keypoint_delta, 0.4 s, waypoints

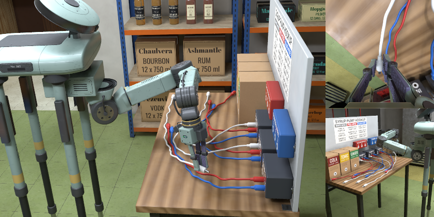R 84 790 1216, 14 98 -15, 71 1 71, 17. Base. Camera 889, -2 42 91, 100 5 0

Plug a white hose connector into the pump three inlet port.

R591505500532499526494499511 B500500500
